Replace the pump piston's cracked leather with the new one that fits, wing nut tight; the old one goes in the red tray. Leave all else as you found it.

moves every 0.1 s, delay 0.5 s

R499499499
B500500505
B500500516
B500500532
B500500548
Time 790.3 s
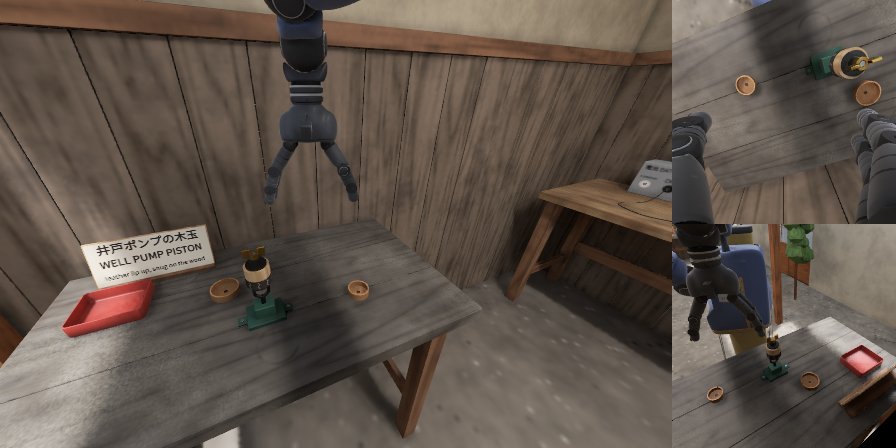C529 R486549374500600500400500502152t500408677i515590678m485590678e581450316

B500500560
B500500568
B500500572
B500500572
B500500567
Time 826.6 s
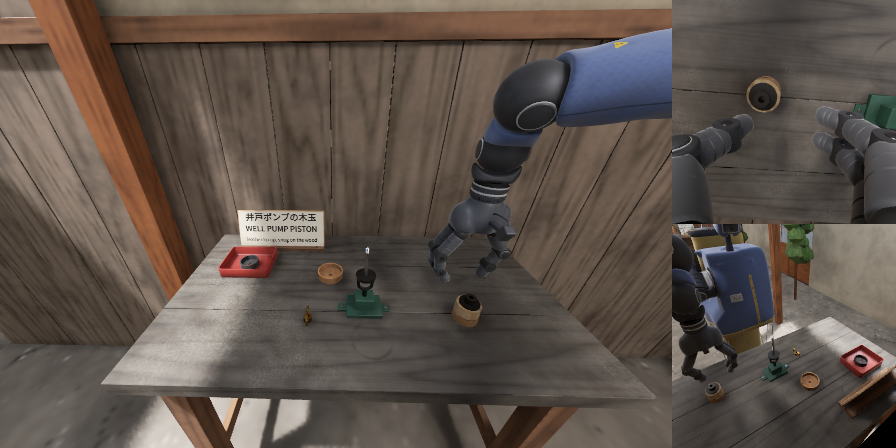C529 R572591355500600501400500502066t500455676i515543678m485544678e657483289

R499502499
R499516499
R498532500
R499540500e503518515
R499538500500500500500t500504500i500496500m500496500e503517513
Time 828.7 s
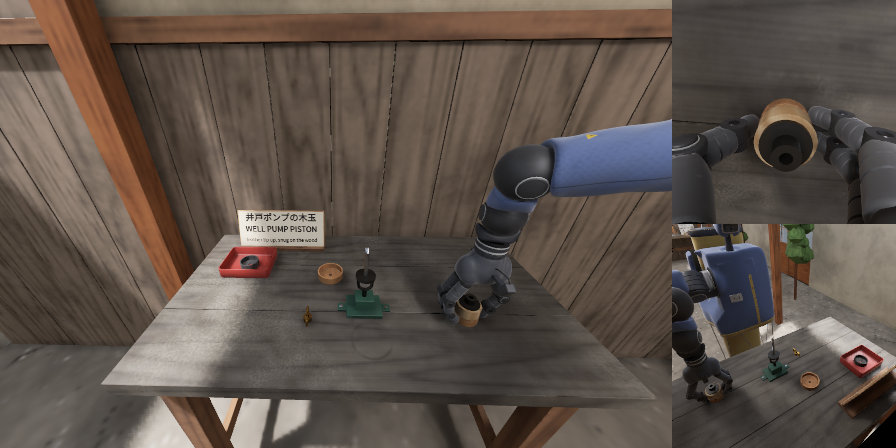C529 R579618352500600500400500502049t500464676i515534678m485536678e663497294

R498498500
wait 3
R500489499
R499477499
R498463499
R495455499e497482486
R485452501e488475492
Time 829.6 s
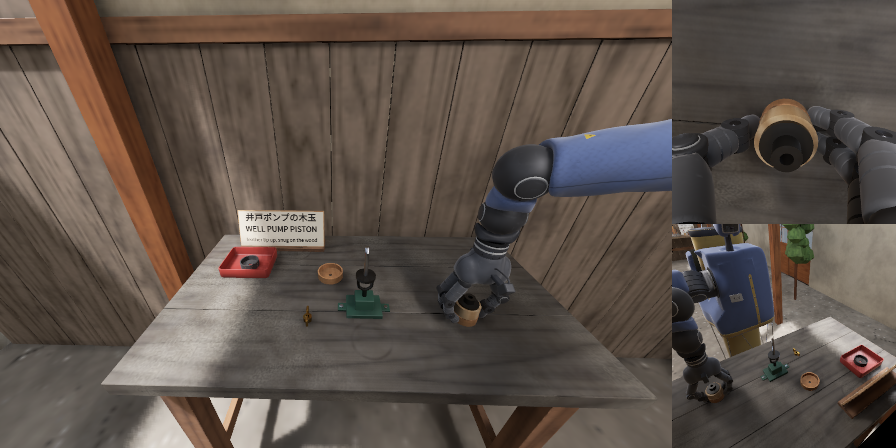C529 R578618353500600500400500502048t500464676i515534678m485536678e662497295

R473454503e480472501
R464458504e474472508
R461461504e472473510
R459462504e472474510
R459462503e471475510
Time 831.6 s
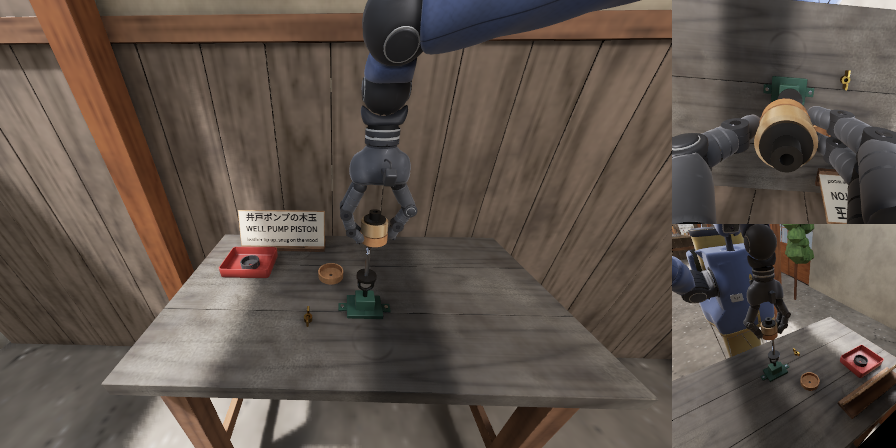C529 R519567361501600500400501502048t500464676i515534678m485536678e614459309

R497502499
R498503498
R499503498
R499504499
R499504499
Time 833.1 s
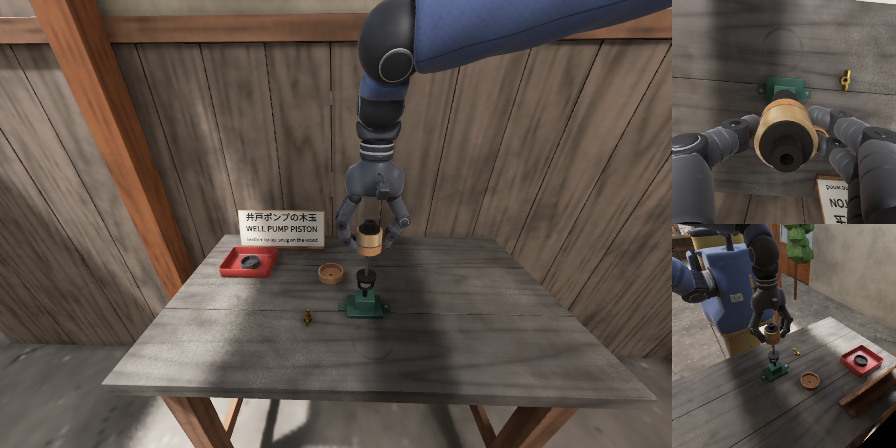C529 R517574361500600500400500502048t500464676i515534678m485535678e614463314

R499512499t500515497i500489498m500488498e503508507
R499505499t500505499i500496499m500496499e503505504
R499501498t500499500i500501500m500501500e503503502
Rt500498500i500502500m500502500e502501500
Rt500497500i500503500m500503500
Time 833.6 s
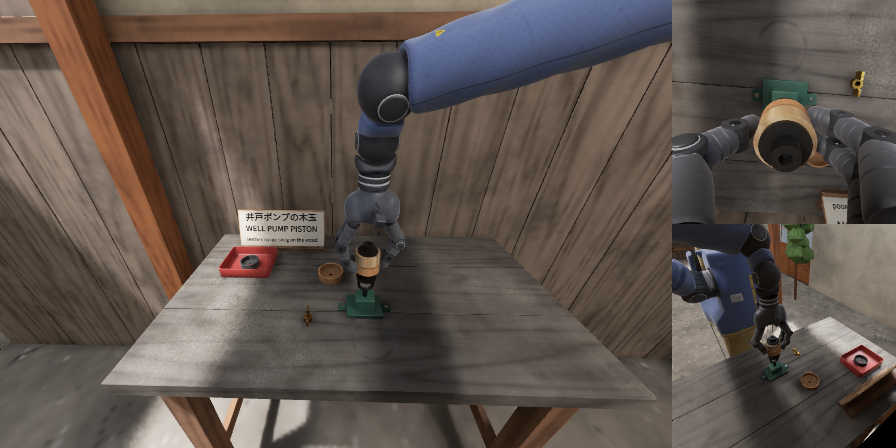C529 R517588361500600500400501502048t500464676i515534677m485535678e614468320

Rt500496500i500504500m500504500
Rt500494500i500507500m500506500
Rm500504500
Rt500497500
hold
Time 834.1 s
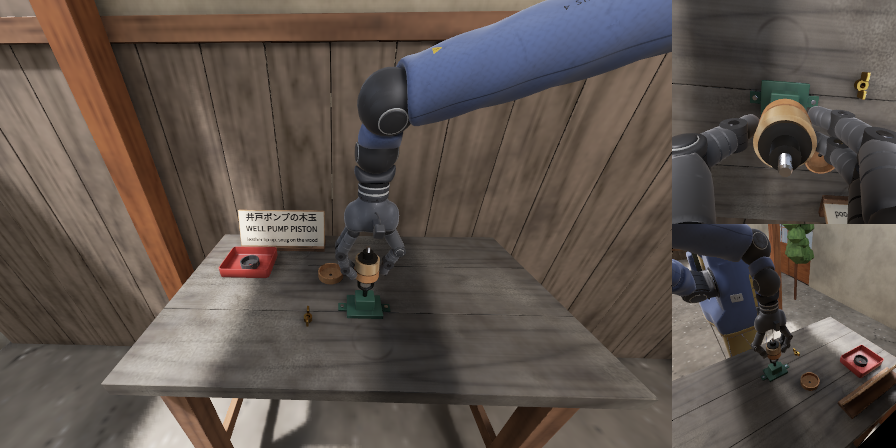C529 R517590361500600500400500502052t500462676i515535678m485537678e614469321

hold
hold
R499482499t500499500i500502500m500502500
R499465499t500504500i500496500m500496500
R498451499t500505500m500495500e502480478
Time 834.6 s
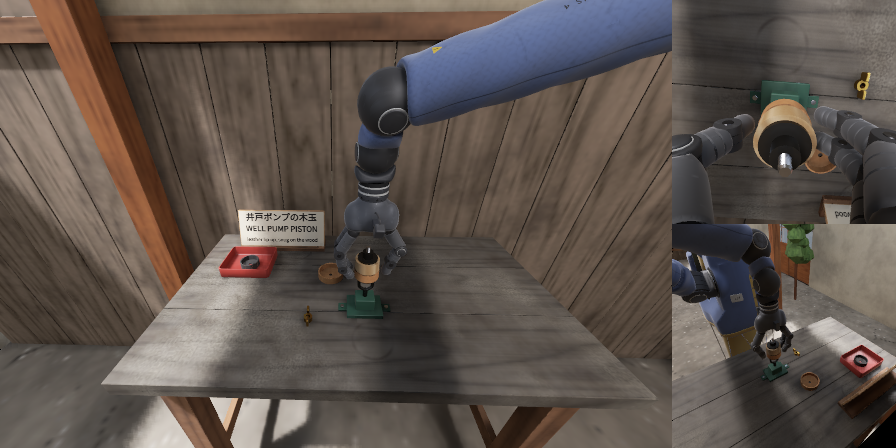C529 R517590361500600500400500502064t500456676i515543678m485542678e614469321

R497449498e499479477
R491457497t500505500i500495500m500495500e494481483
R482470495t500502500i500499500m500498500e487486492
R467484492t500509498i500494499m500494499e476490504
R454494488t500507500i500494500m500493500e468494512
R447503486t500511500i500489500m500489500e463497518
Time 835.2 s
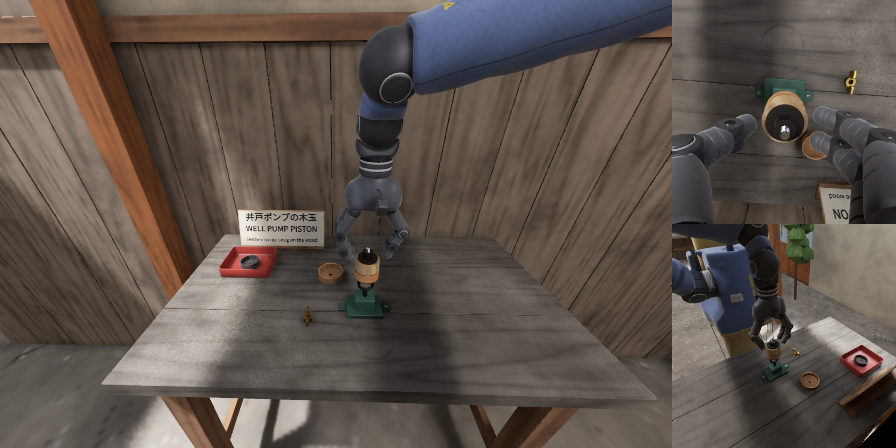C529 R517573361500600500400500502057t500460677i515539678m485539678e614462312

R448510486t500500501i500500501m500499500e463500520
R456523488t500508498i500494499m500494499e469508525
R467537491t500503500i500497500m500497500e476517529
R479548494e485523531
R489553496i500497501m500498501e491526531
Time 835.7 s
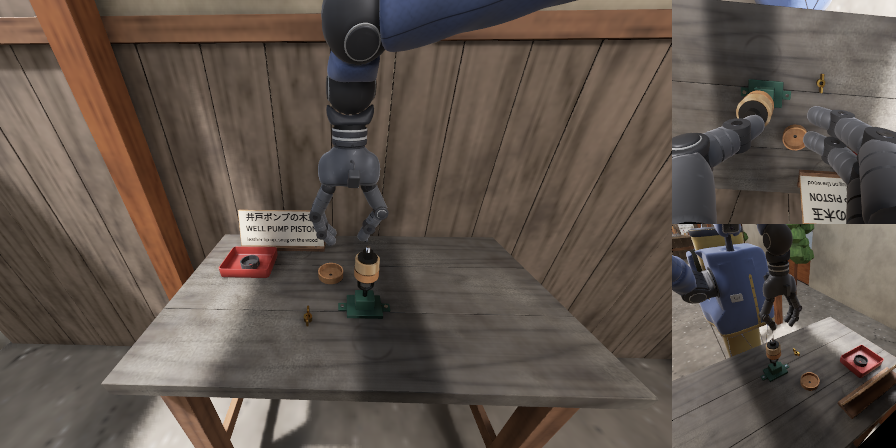C529 R500566357501600500400501502040t500469676i515532678m485530678e600456314

R494554497t500503499i500497499m500497499e493528530
R495552498t500511497i500492498m500491498e493528528
R495543498500500501500t500502500i500498500m500498500e493525523
R496532498t500505499i500495499m500496499e495519518
R498518498t500493502i500503501m500504501
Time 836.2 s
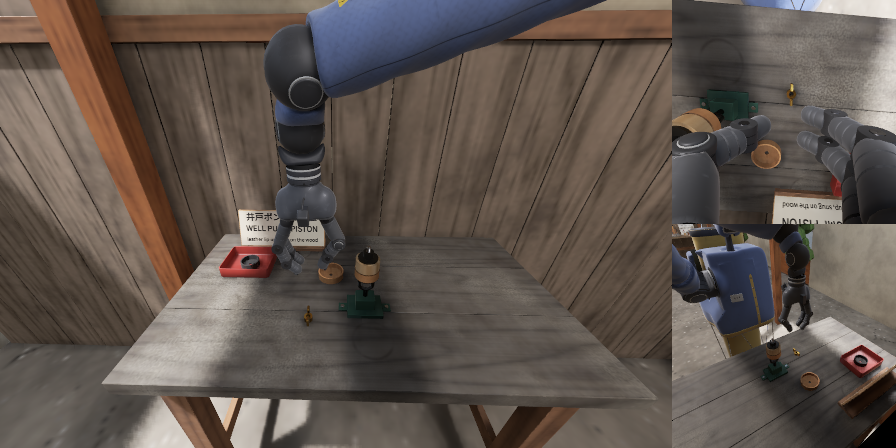C529 R485585353501600500400501502030t500474676i515527678m485526678e586463328

Ri500502501
hold
R499498499m500502501
R499501499500499500500
R498515499500497500500
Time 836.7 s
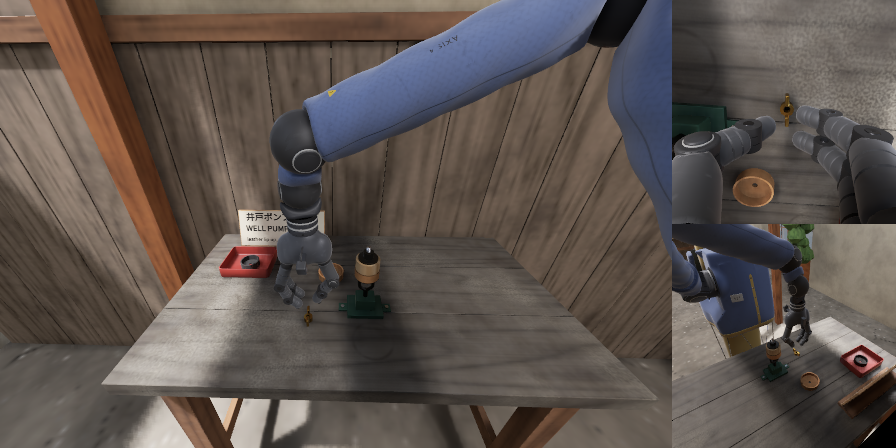C529 R483605352500600500400500502019t500480675i515522677m485521677e582473338

R498530500501495500500t500504500i500496500m500496500
R498533500501496500500i500495500m500495500e493519515
R499525499t500504500i500495500m500495500e495514511
R500512499t500504500i500495500m500495500
Rt500504500i500495500m500495500
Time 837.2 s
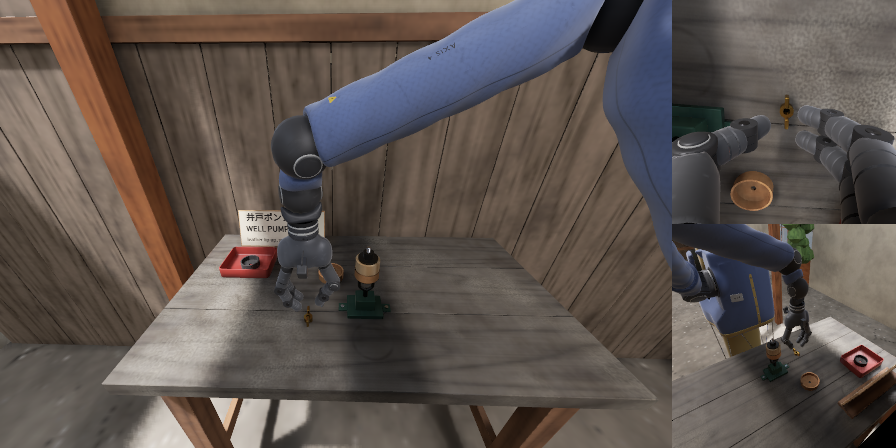C529 R483607352500600500400500501028t500474676i515524678m485525678e582474339

R499500499t500504500i500495500m500495500
Rt500504500i500495500m500495500
Rt500504500i500495500m500495500
Rt500501500i500499500m500499500
Rt500503498i500498498m500497498
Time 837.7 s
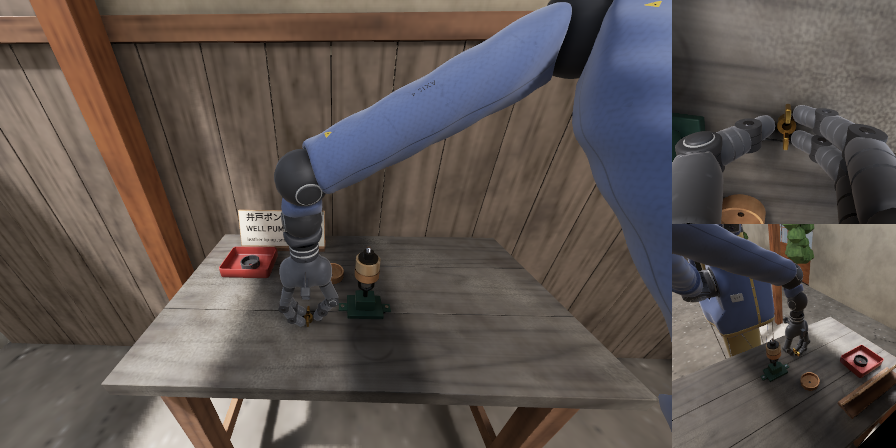C529 R483619352500600500400500497016t500480676i515517678m485518678e579481345

Rt500506497i500496497m500495497
Rt500508497i500494498
Rm500495498
R499498499i500495499
R499488499
R499475499
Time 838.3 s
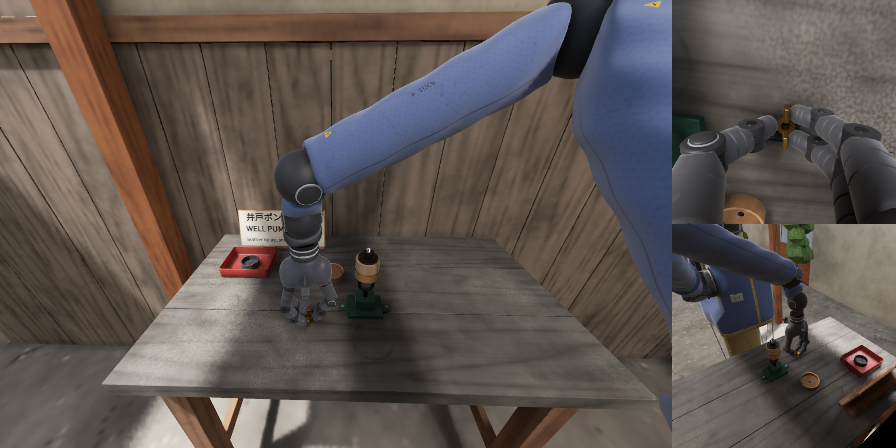C529 R483619352500600500400500497011t500481676i515514678m485514678e579481345

R501460499e512479482
R504450500e516474476
R511446502e522474473
R517447504499501500500e526476472
R520448505e527478471
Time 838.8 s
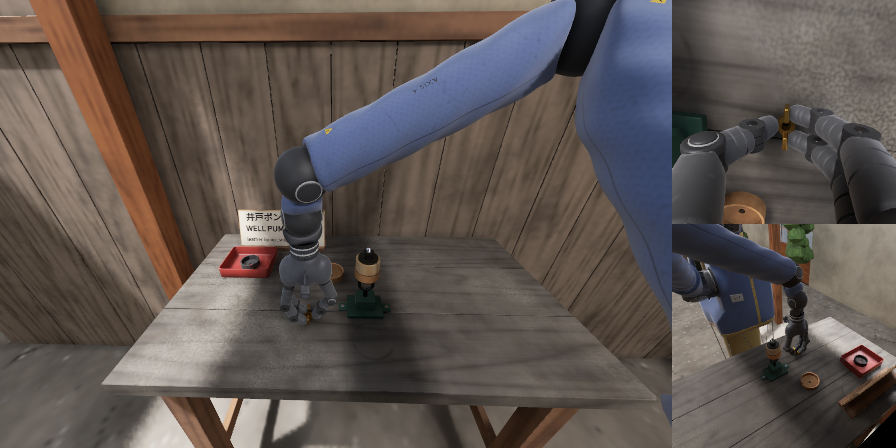C529 R483615352500600500400500497009t500482676i515514678m485514678e580478343

R522448505500501499500e525480470
R522449505500502499500e523481470
R525451506e523482470
R533460509500502499500e528488473
R541472511e532495476
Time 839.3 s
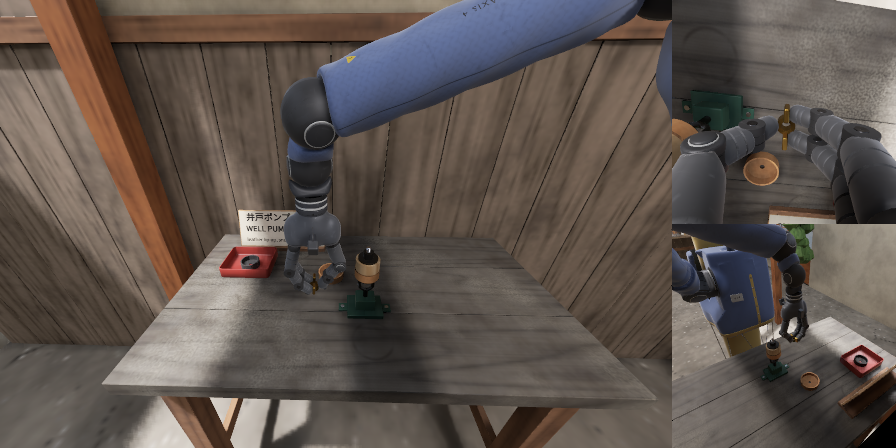C529 R488591354499600500400499498009t500482676i515514678m485514678e589467331

R542485511e531500482
R537496509500501499500e526503488
R525505506e518506495
R513510503500501499500e510507501
R504507501
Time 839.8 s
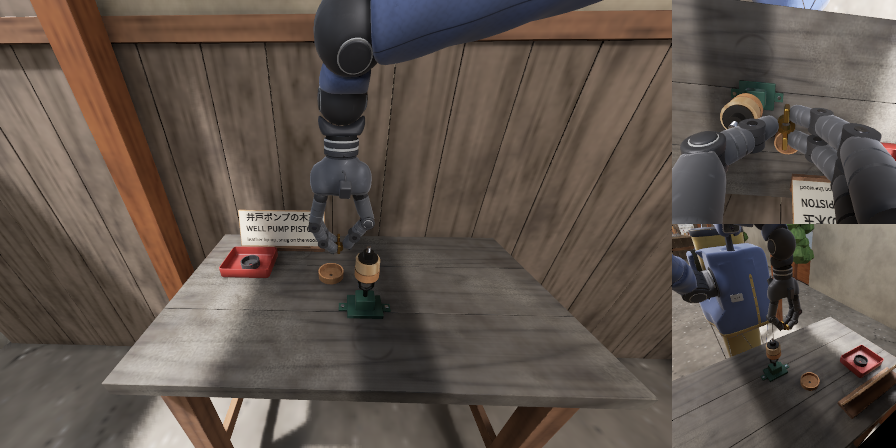C529 R506567358499600501400499500009t500482676i515514678m485514678e606457313

hold
hold
hold
R500501498
R500503498
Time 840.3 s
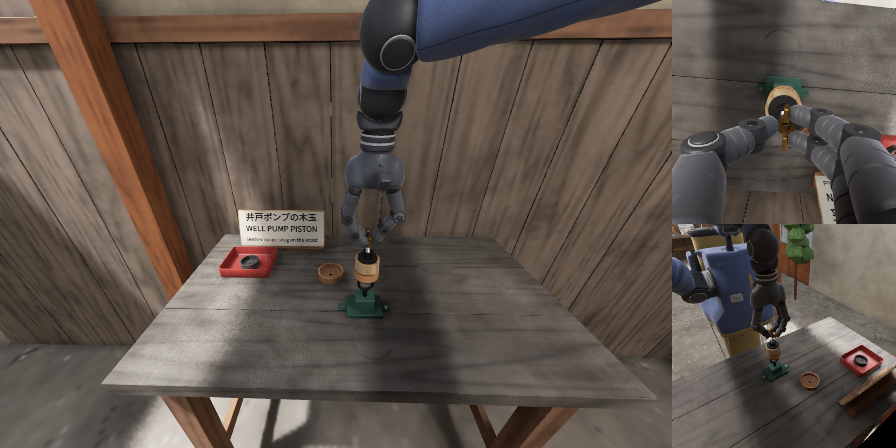C529 R517569361499600500400499502009t500482676i515514678m485514678e614460310

R500505498
R499505498
R499506499
R499505499
R499503499
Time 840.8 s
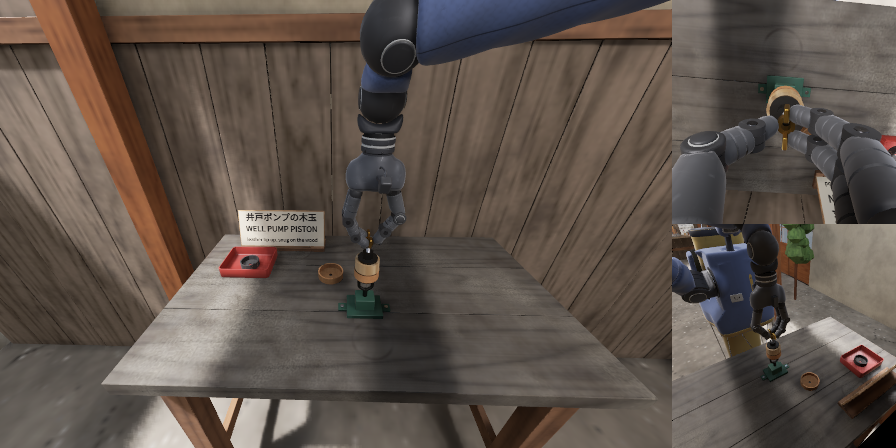C529 R518569361500600500400500502009t500482676i515514678m485514678e614460310

hold
hold
Rt500504498i500495498m500496499
Rt500501499i500498499m500499499
Rt500499500i500501500m500501500
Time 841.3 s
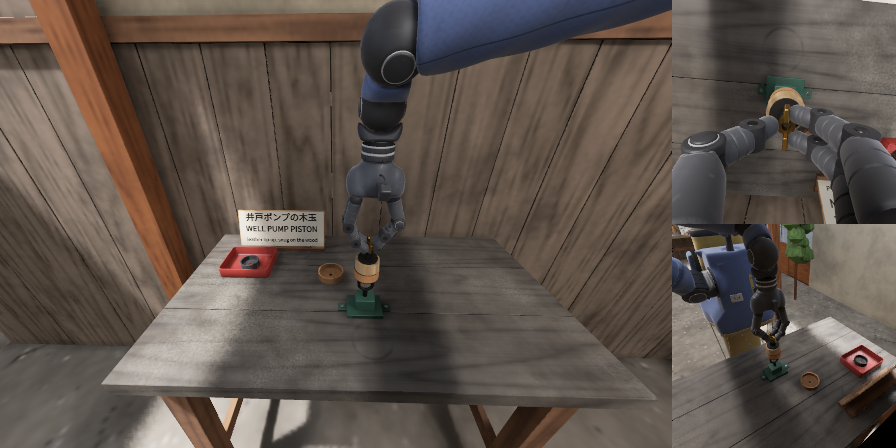C529 R518572361500600500400500502009t500483676i515514678m485515678e615461312

Rt500498500i500502500m500502500
Rt500497500i500503500m500503500
Rt500496500i500504500m500504500
Rt500488501i500514500m500514500
Rt500480501i500521500m500520500
Rt500484501
Rt500490500
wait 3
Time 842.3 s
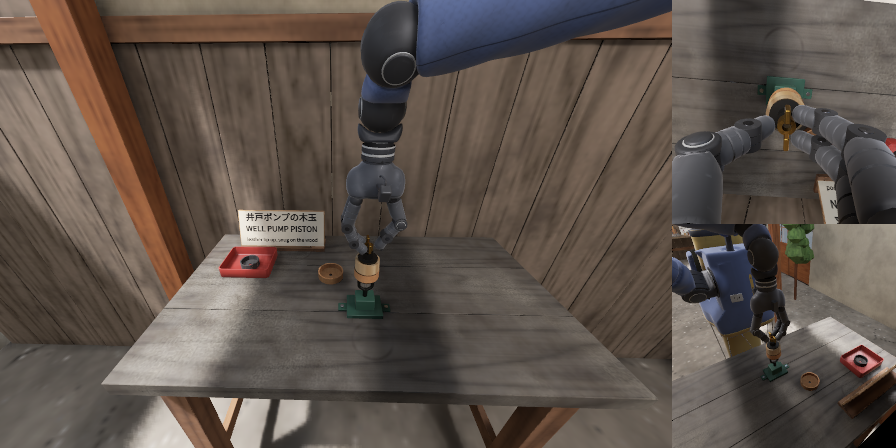C529 R518572361500600500400500502028t500474676i515524678m485524678e615462312

hold
R497498497
R487496488
R476494479
R469494480e481492504
R468497489e477494507
R468499509e472498514
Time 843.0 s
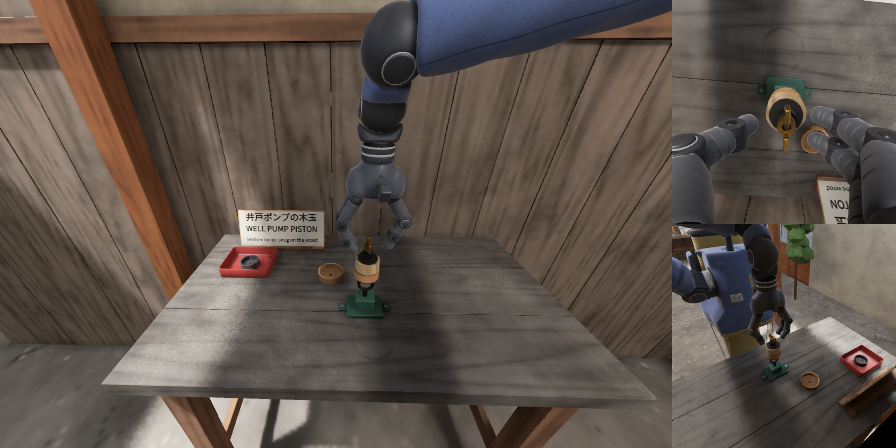C529 R518572361500600500400500502056t500460677i515538678m485538678e615462312

R472501527e471503519
R495500537e488505513
R521500533t500503500e511507502
R539498508t500501500e532506489
R538499480e539504481
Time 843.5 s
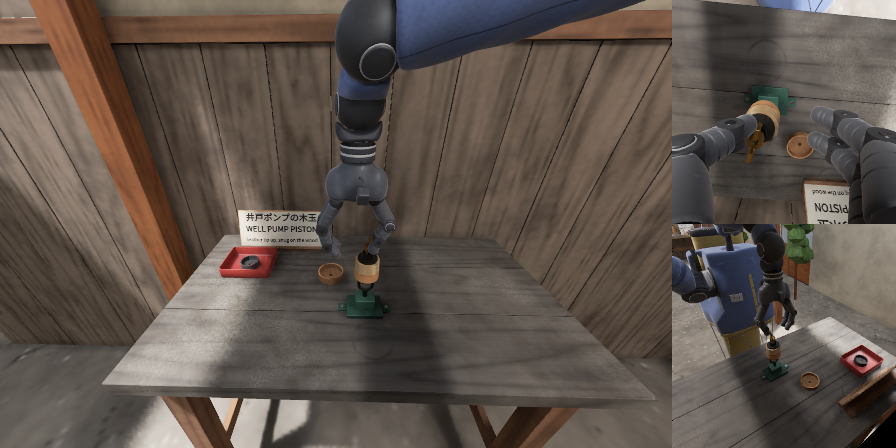C529 R505571355500600500400500502057t500458677i515538678m485538678e604458315

R514499461t500498500
R485499459t500497500
R461499481t500498500
R456500508e462496518
R476500532e472500516
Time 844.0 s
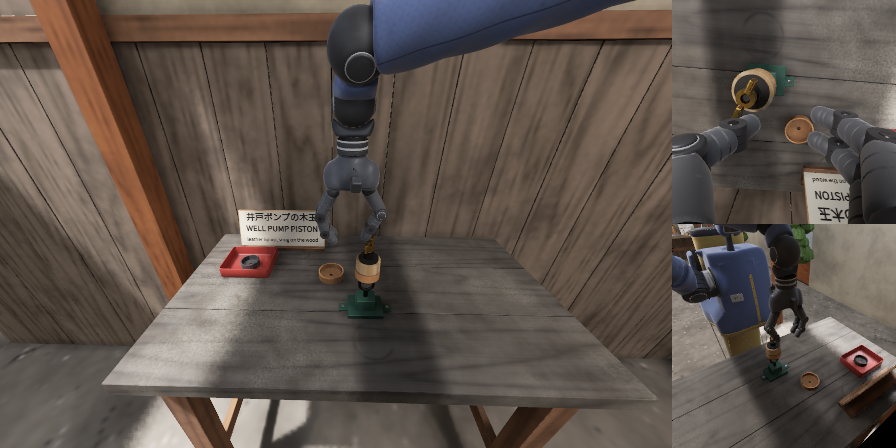C529 R511571366500600500400500502053t500463676i515538678m485538678e610460313

R504499540e494505509
R531499525e521507497
R542499501e535506486
R530498473t500499500e533503482
R506499457t500498500e518499487
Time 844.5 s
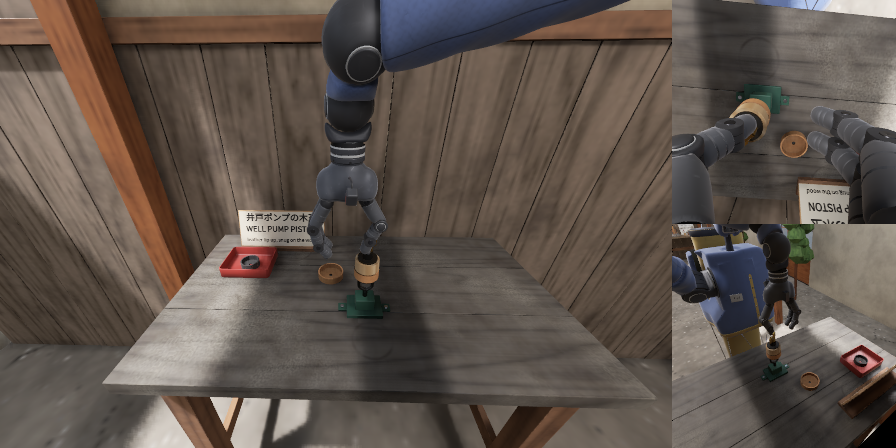C529 R501572358501600500400501502058t500458677i515538678m485538678e599458317

R475499465e490495501
R457499487e469496515
R462500518e465500520
R482501537t500502500e478504517
R514500536t500503500e504507506
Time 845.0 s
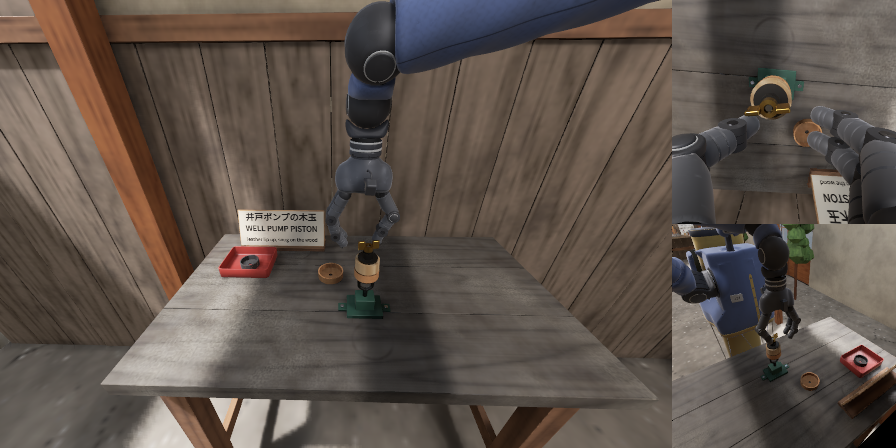C529 R513571361499600500400499502055t500461676i515538678m485538678e611459311

R536499520e526507494
R539498491e536505484
R526499466e532502482
R495499459t500498501e509498491
R469499469t500498501e483495505
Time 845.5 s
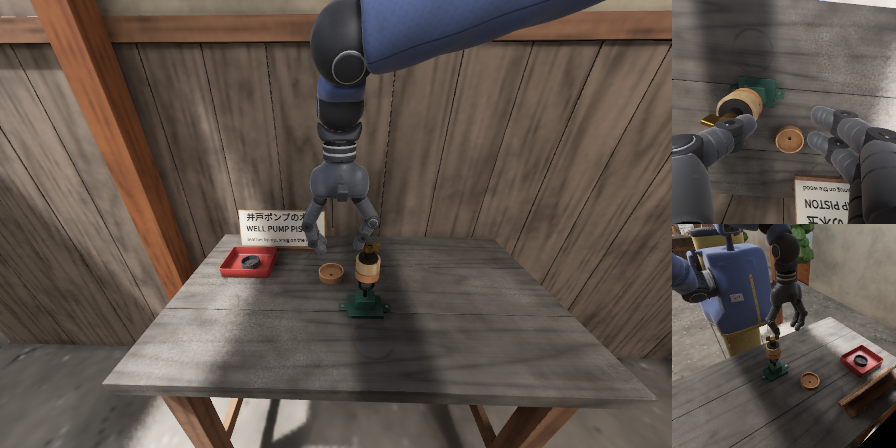C529 R501572364501600500400501502056t500460676i515538678m485538678e601459318

R457500498t500499500
R465500524
R493500538
R520499535t500502499e508505502
R536499510e527503489
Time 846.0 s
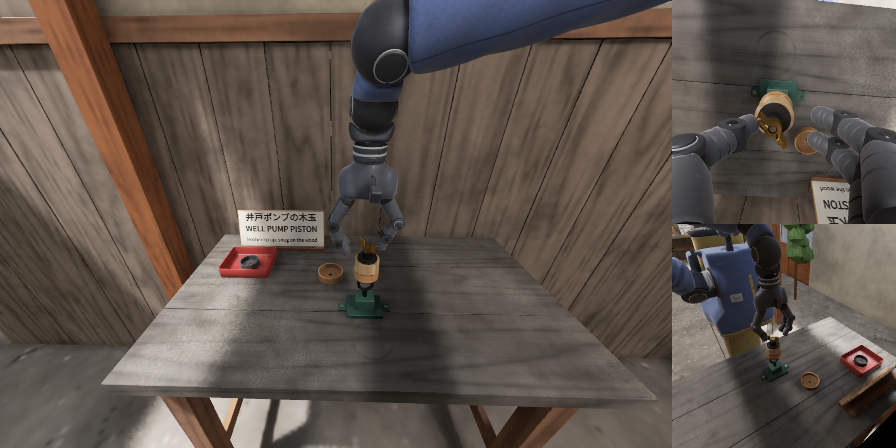C529 R510572356499600501400499502056t500460677i515538678m485538678e607458313

R534498483
R518498469
R499499469t500498501
R484500477t500498501
R478500486e486497504
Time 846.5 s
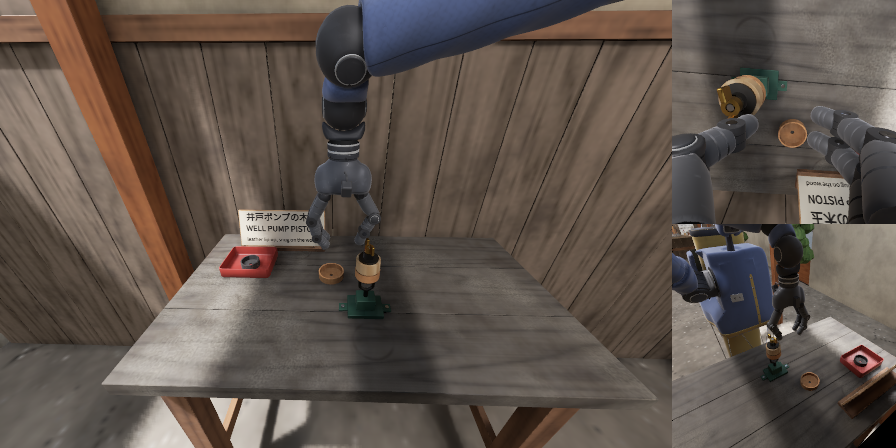C529 R506572368500600499400500502055t500461676i515538678m485538678e604459316

R479499495t500501500
R481499501t500503500
R485499505t500505499
R488499506t500508499
R492498505t500509499
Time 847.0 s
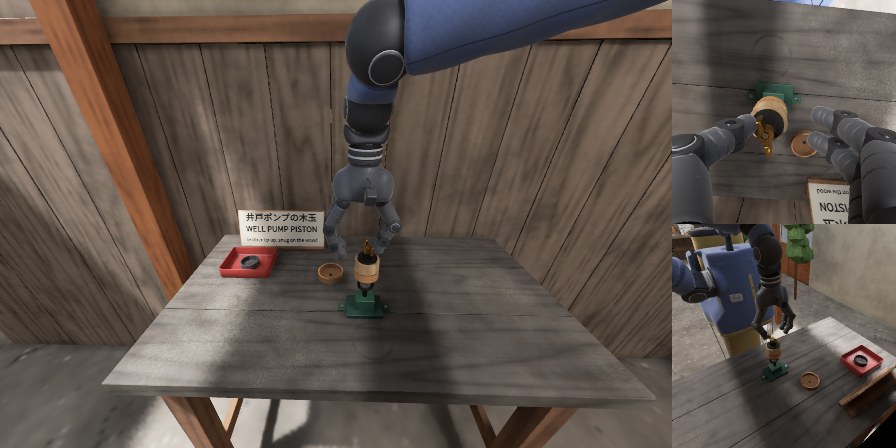C529 R509572356500600501400500502058t500458677i515538678m485538678e607459313

Rt500512499
Rt500514498
Rt500515498
Rt500517497
R500498498t500518497
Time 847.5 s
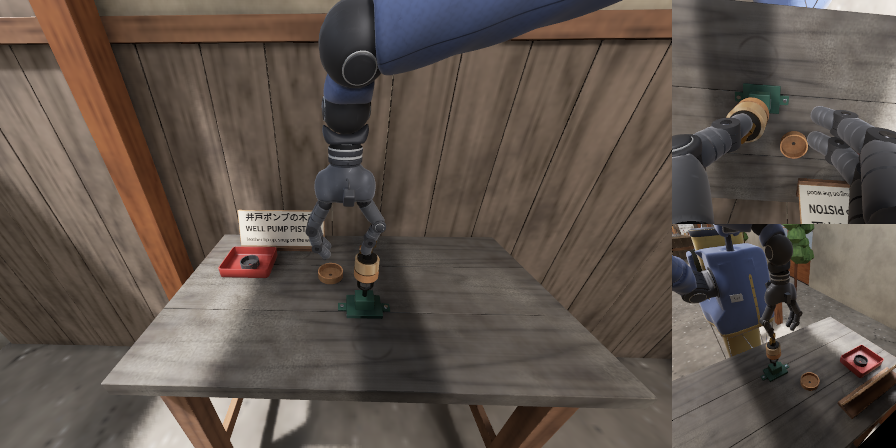C529 R503572357501600500400501502064t500452677i515538678m485538678e602458316

R506497493t500519497
R509489491t500518497
R507477494e509491484
R506466497t500492501i500507500m500508500e506487480
R508460498t500475502i500516500m500516500e506486477
R513458498t500466502i500523500m500523500e509487475
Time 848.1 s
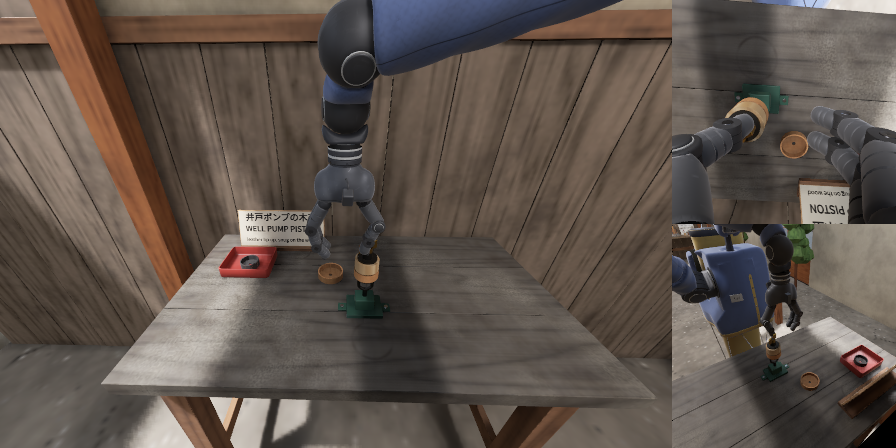C529 R504572356500600500400500503054t500462676i515538678m485538678e604458315

R516459497t500469501i500526500m500526500e509487474
R515464497t500478500e507489477
R511471498
R506481499
R502491499
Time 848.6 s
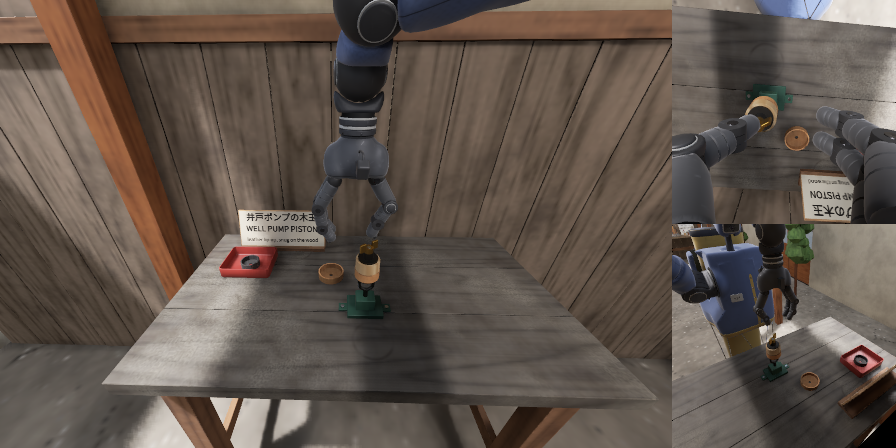C529 R509556354500600500400500502080t500450677i515552679m485552678e609452304

hold
hold
hold
hold
hold
